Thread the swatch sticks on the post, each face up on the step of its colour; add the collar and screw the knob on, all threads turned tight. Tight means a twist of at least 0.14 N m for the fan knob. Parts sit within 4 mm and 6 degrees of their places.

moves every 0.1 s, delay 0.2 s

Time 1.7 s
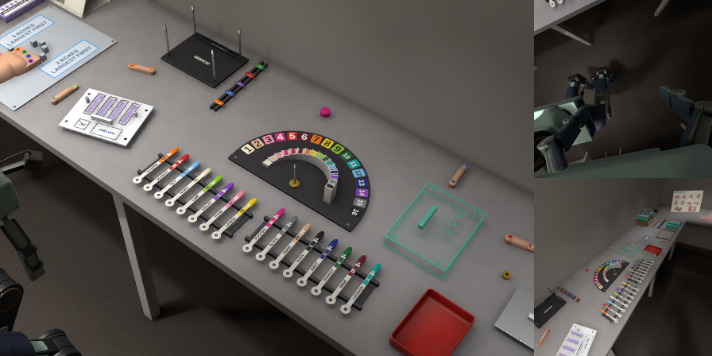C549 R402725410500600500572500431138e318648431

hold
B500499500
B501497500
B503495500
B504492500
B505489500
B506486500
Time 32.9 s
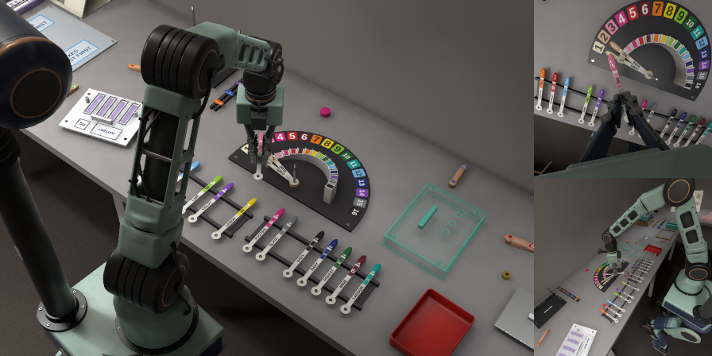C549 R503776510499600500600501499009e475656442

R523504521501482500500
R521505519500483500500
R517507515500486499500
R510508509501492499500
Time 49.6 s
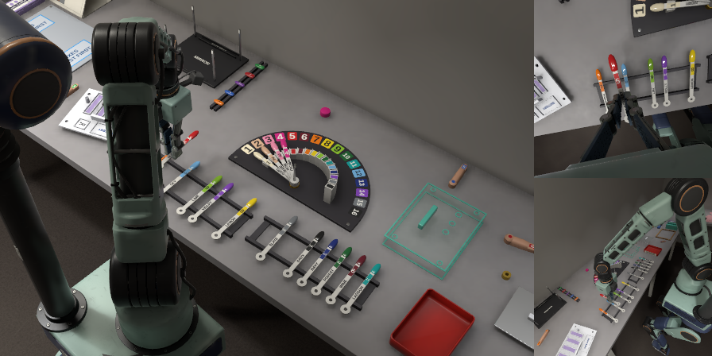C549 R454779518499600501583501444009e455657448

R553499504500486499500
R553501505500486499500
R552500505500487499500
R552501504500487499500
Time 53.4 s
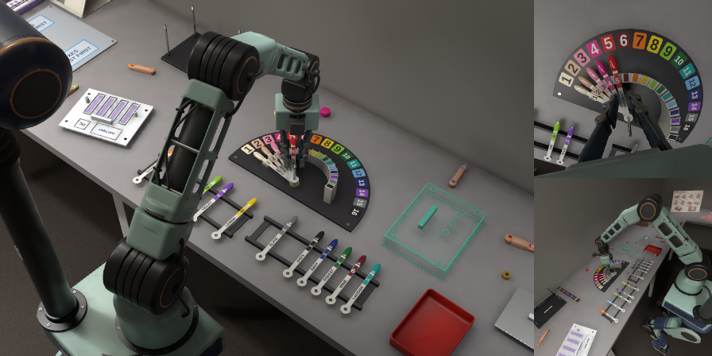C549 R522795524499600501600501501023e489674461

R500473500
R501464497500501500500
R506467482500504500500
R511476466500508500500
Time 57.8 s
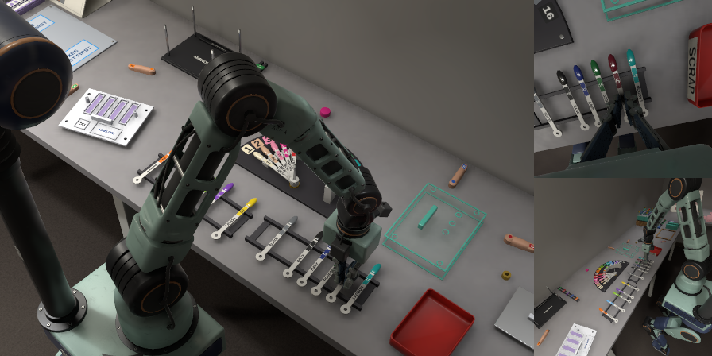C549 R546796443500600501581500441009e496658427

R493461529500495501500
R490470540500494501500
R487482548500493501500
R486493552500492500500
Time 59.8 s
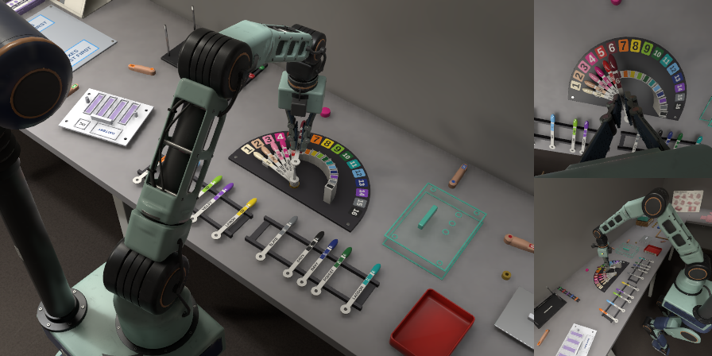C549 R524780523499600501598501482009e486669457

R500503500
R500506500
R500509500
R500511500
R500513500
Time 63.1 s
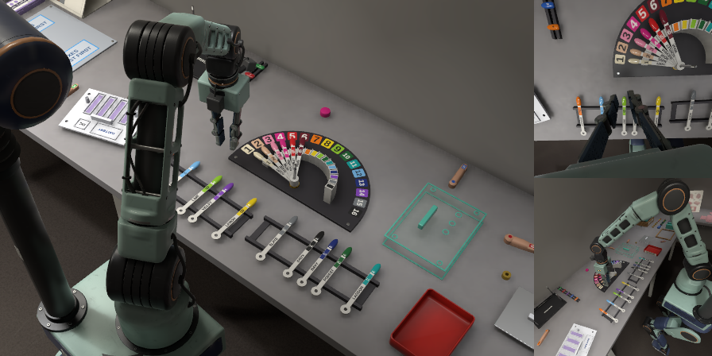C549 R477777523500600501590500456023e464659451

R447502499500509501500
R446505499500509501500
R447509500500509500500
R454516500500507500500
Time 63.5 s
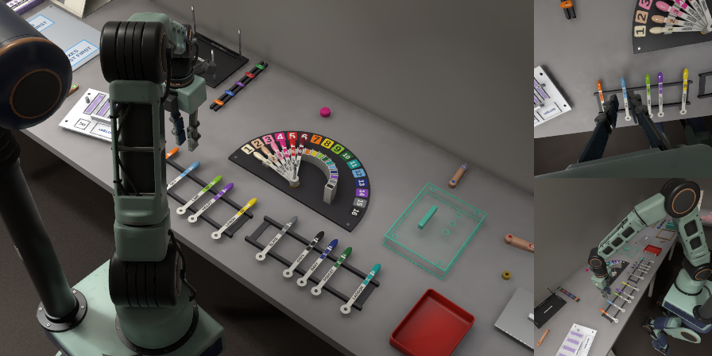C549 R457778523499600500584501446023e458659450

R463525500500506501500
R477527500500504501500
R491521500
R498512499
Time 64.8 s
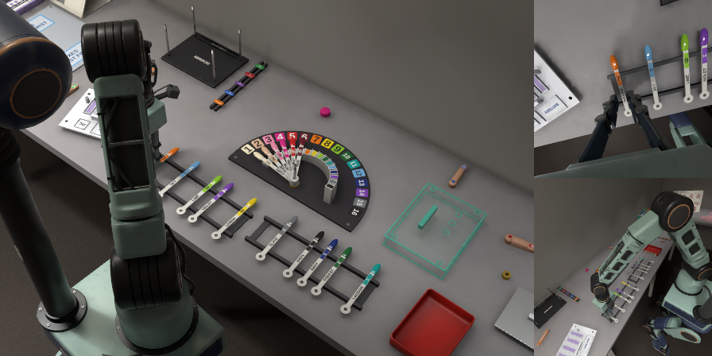C549 R437794522499600500577501437023e447665459

R500504500
R500501500
hold
R500499500501500500477
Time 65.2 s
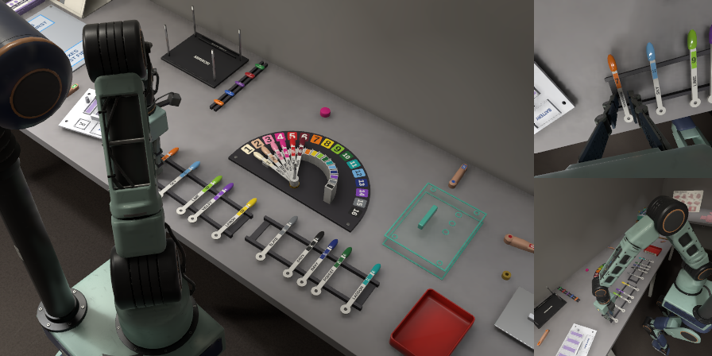C549 R437799522499600500577501436023e447667462

hold
R500500500
hold
hold
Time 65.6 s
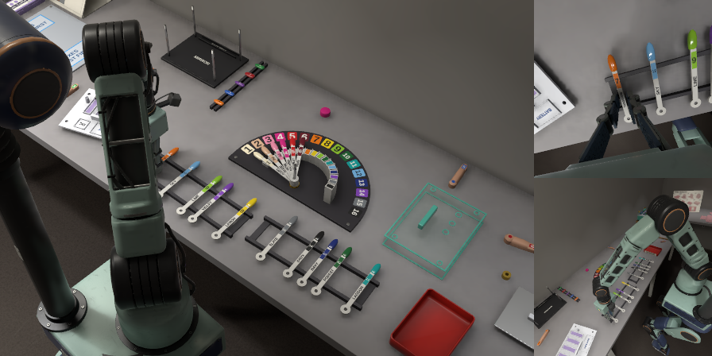C549 R437799522499600501577501436013e447667461

hold
R500499500
R500494500
R500487500
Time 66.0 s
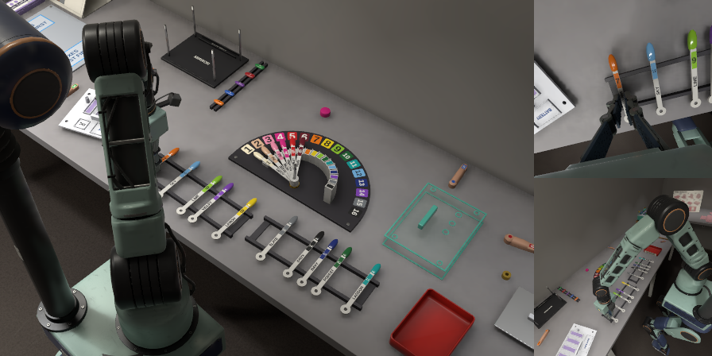C549 R437799522499600501577501436009e447667461

R503475500
R508464501499499500500
R519460501499498500500
R531464500499497500500
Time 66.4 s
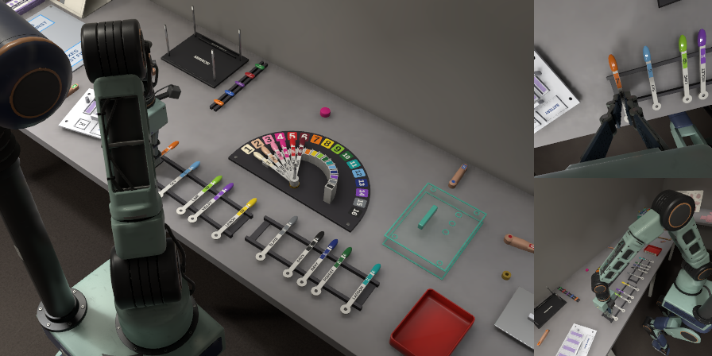C549 R438791522499600501577501437009e448664458

R542474500500496500500
R549485500500495500500
R551495500500495500500
R553499501500495499500
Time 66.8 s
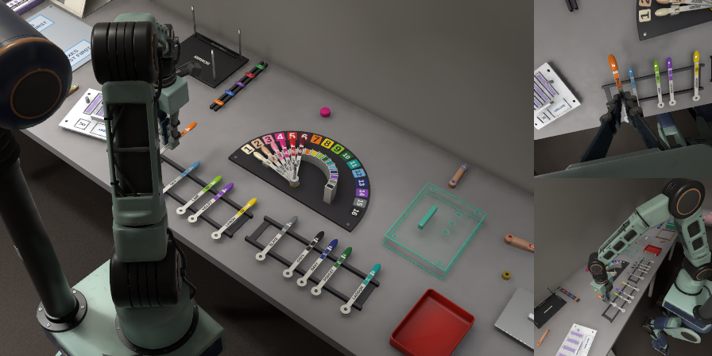C549 R453777522499600501581502441009e454658450

R553500500500495499500
R552500500500495499500
R553500500500495500500
R553500500500495500500
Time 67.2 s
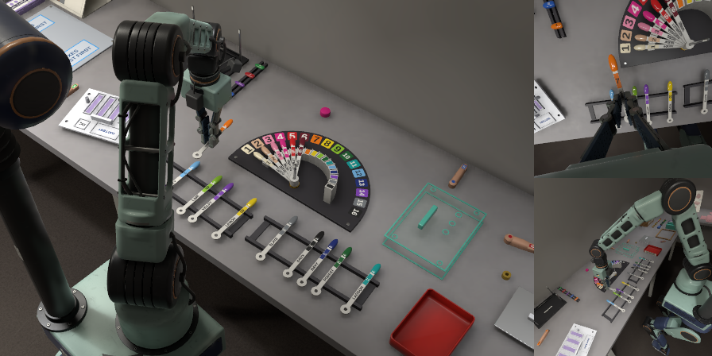C549 R479776522499600501586501448009e465659450

R553501500500494499500
R551501500500495499500e517508508
R551501500500495499500
R552502501500495499500
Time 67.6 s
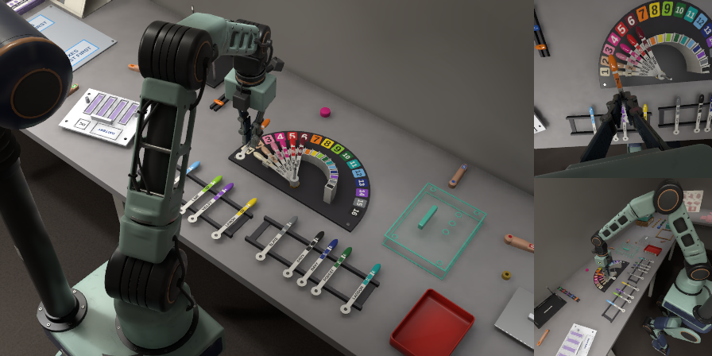C549 R499776522499600501589501455009e472661452

R549504500500495499500
R542506500500496499500
R527508500500497499500
R514509500
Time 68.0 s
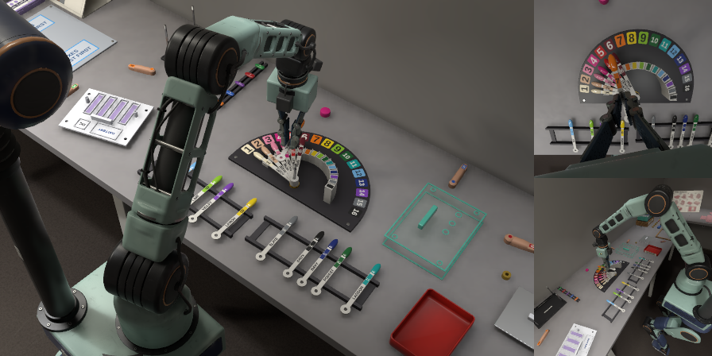C549 R521778523499600500592501461009e481666455

hold
R501501500
hold
hold
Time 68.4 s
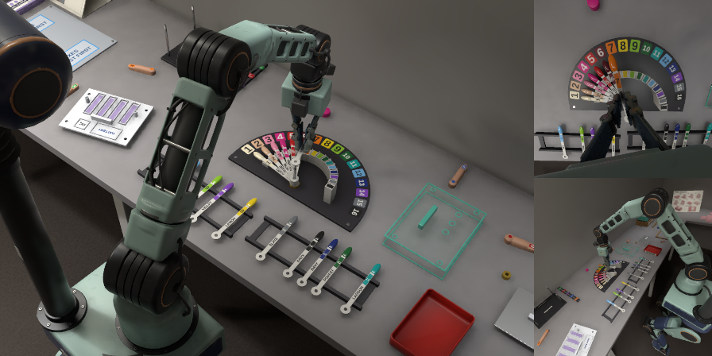C549 R527780523500600500593500463009e486669457

R500503500
R500506500500499501500
R500509500
R500510500
R500512500
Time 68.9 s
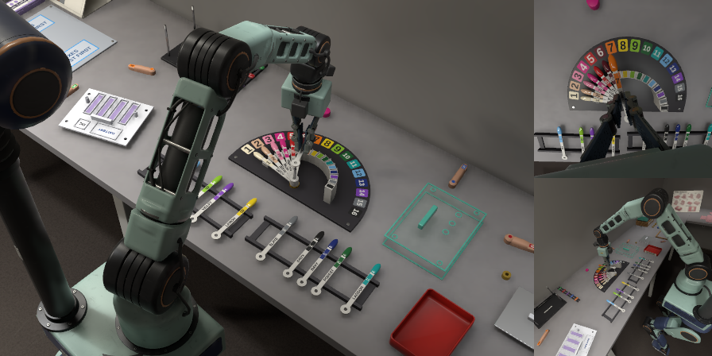C549 R527782523499600500593501464009e486669458

R500514500
R500517500
R500518500
R500514500
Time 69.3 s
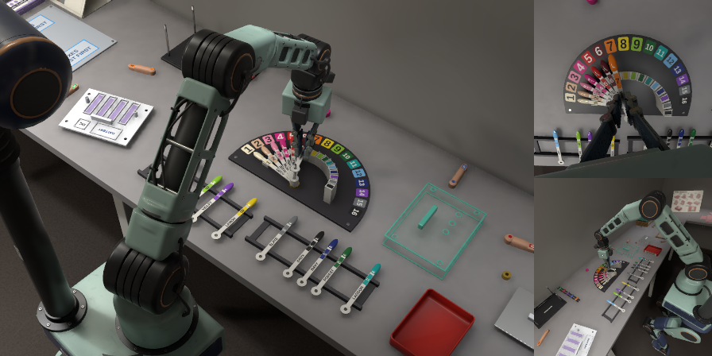C549 R527788523499600500593501464009e488672460

R500509500
hold
hold
hold
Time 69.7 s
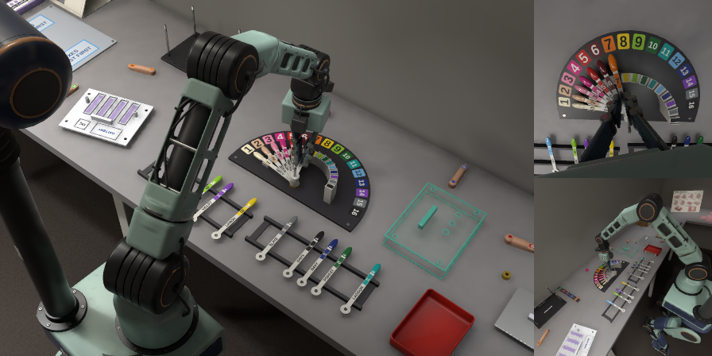C549 R527793523499600500593501464009e489674461

hold
R500500500500500500514
hold
hold
hold
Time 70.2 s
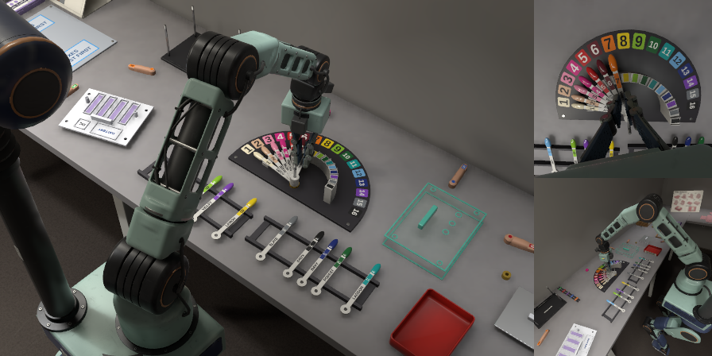C549 R527793523499600501593501464010e489674461

R500499500
R500493500
R500485500
R498471498
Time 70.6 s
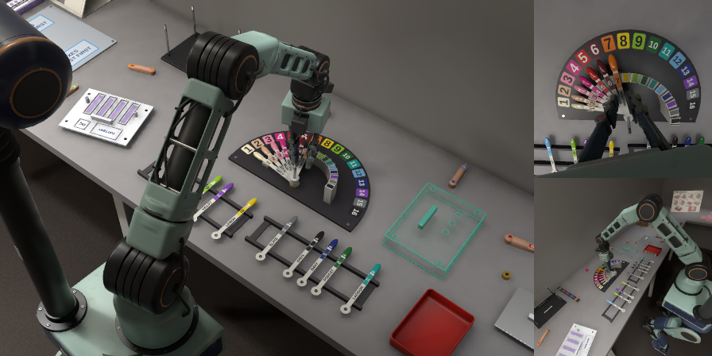C549 R527793523499600500593501464023e489673461

R493462494500501500500
R480470481500505500500
R468484468500508500500
R461494462500508500500
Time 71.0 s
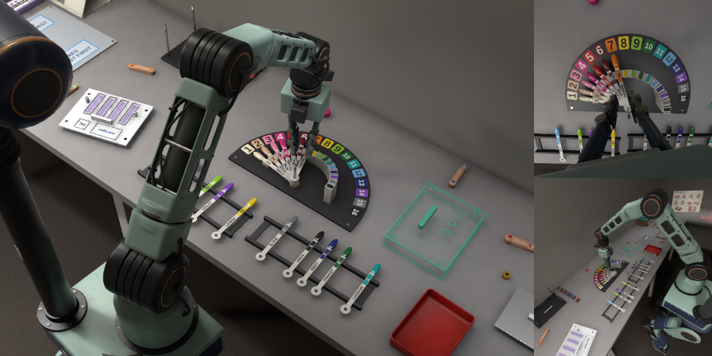C549 R524780521499600501593501462023e483665454

R461498461500508500500
R460501461499509501500
R460502461499509501500
R461506462499509501500
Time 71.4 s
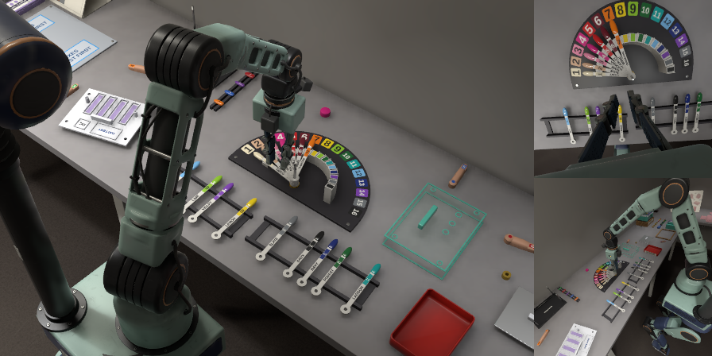C549 R508778504500600502587501451023e472655440

R462511463499508501500
R468520469499507500500
R476527476499506500500
R486525486
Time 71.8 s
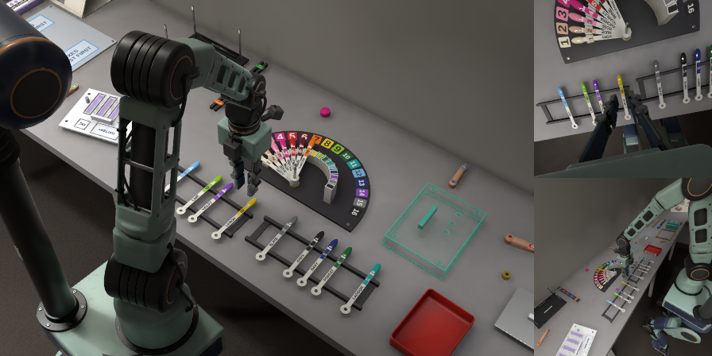C549 R492781489500600501581501441023e466650431

R495518495
R499509500
hold
hold
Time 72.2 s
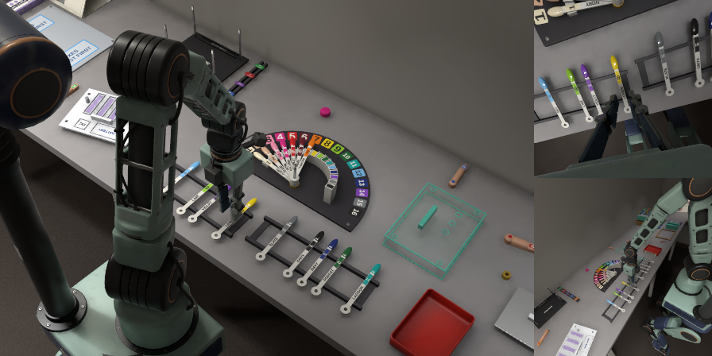C549 R486791482500600501578500437023e466651433

R501500500
R501501500
R500504500
R500507500
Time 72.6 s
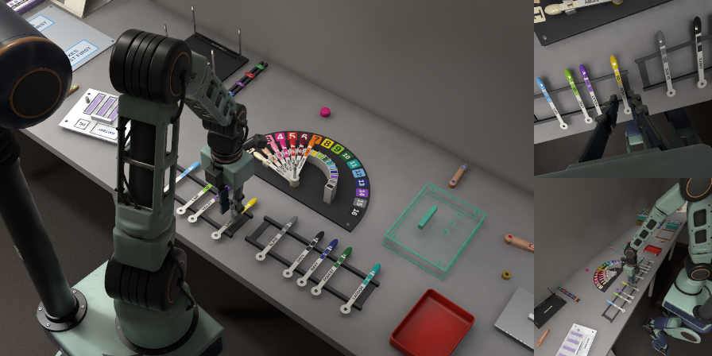C549 R486792482500600501578501437023e466651434

R500513500
R500517500
R500515500
R500510500
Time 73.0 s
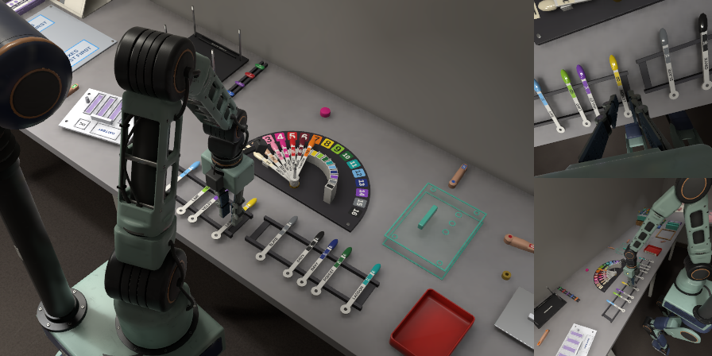C549 R486797483500600500578501437023e468653438

R500505500
hold
hold
R500499500500500500477
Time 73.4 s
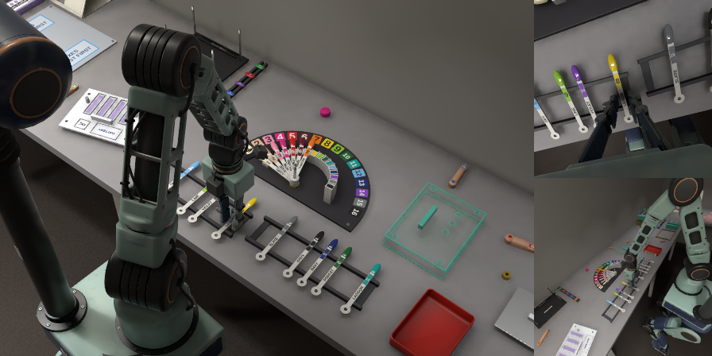C549 R486800483499600500578501437023e469655441

hold
hold
hold
hold
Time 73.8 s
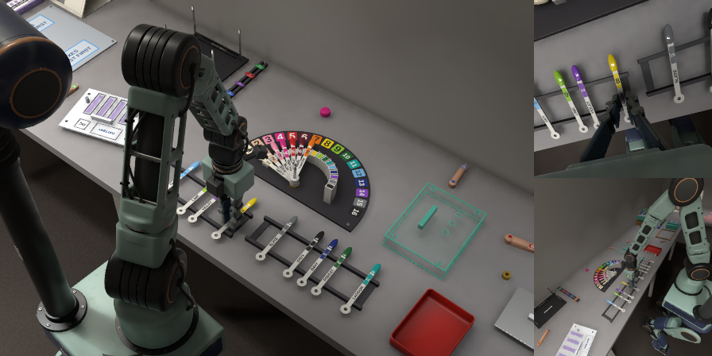C549 R486799483499600500578501437010e469654441

hold
R500499500
R500494500
R501486500
R503473503
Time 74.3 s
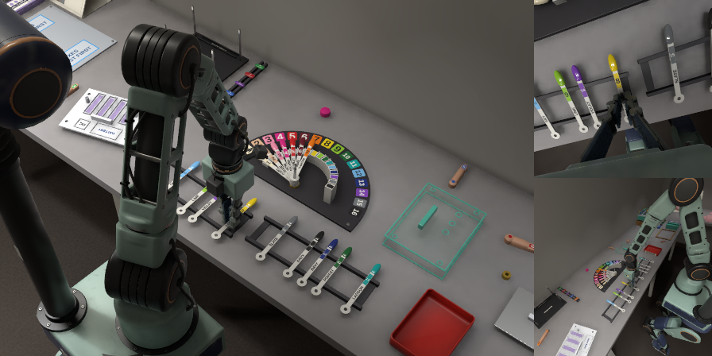C549 R486799483499600500578501437009e468654440

R507462507
R515460515500499500500
R525464523500498500500
R533476530499497501500
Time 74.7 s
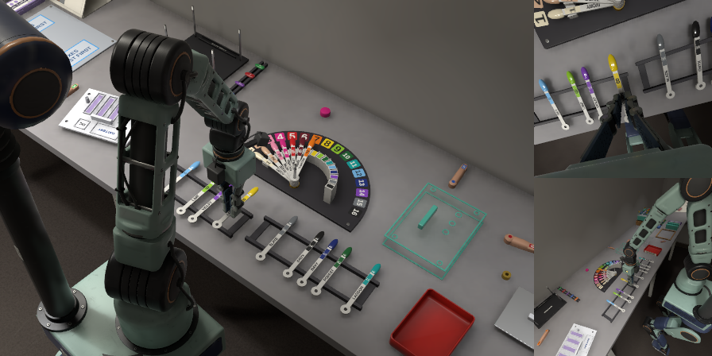C549 R487788484500600501578501437009e466651432

R538488534500497500500
R541496537500497500500
R541500537500497499500
R540502536501497499500
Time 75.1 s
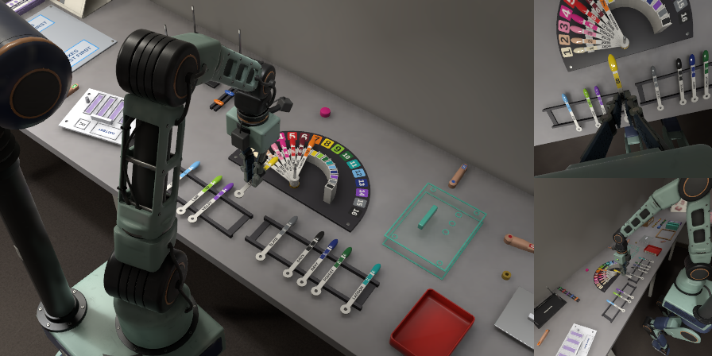C549 R501777496499600500580501440009e470652435

R540502536501497499500e519522530
R537504534501497499500e518523528
R532507530501497499500e518522524
R522509520e514517517
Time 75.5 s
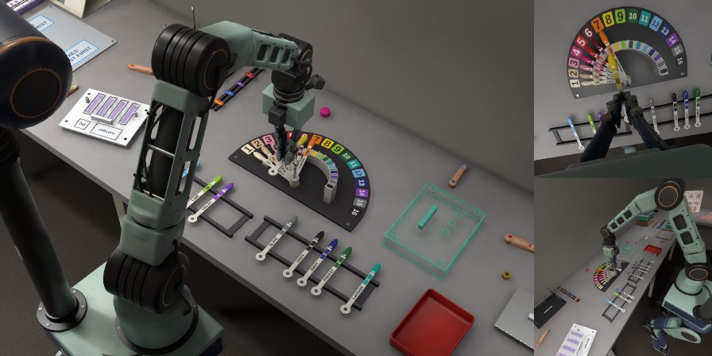C549 R519777512499600500583501444009e479661449

R511509510501499500500e507510509
R504505504
hold
hold
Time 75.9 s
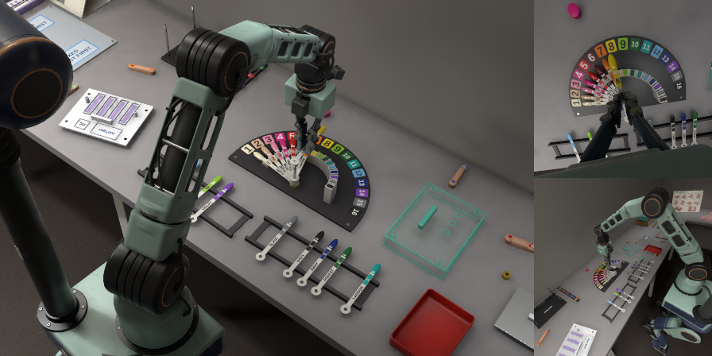C549 R529780521499600500584501446009e486669458

hold
hold
R499503500
R499506500
R500509500500499499500
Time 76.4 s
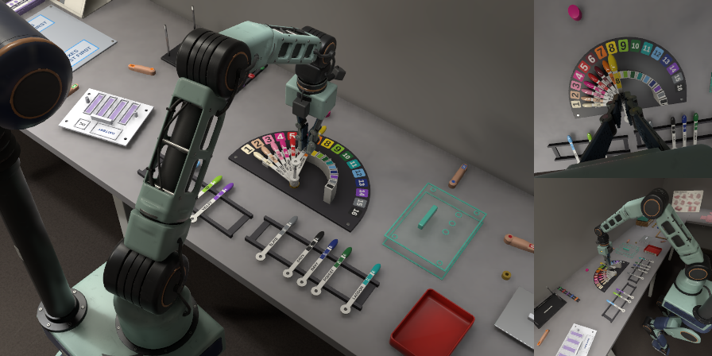C549 R529780522499600501584501446009e486669458

R500510500
R500511500500500500500
R500513499
R500515500
